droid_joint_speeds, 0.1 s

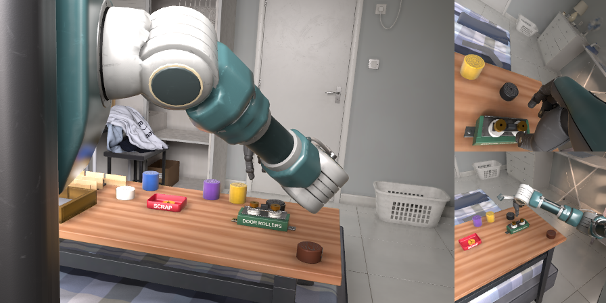R joints 37 46 -27 93 14 -85 61, 623 -385 156, 12 -9 -99, 71 -69 15, 27, tips 15 18 125, 15 76 125, 6 44 74, -10 40 66, -21 40 59. Torso joints 715. Camera -477 -178 432, 97 -11 -20, -10 -99 6

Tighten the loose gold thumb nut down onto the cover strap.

[-0.67, 0.65, 0.22, 1.06, 0.04, 0.10, 0.29, 0.72, 0.000, 0.000, 0.000, 0.000, 0.000, 0.000, 0.000, 0.000, 0.000, 0.000, 0.000, 0.000, 0.000, 0.000, 0.000, -0.008]
